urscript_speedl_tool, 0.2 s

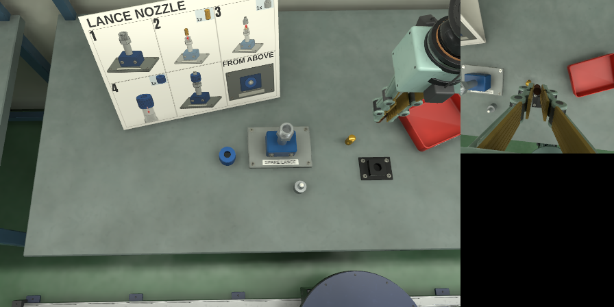R 340 731 322, -2 100 0, 100 2 -2, 17. Camera 894, 0 96 30, 100 0 0

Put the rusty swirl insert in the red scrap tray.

speedl(in_tool([0.039, 0.231, 0.049, 0.01, 0.00, 0.33]), a=5)
rq_move(239)
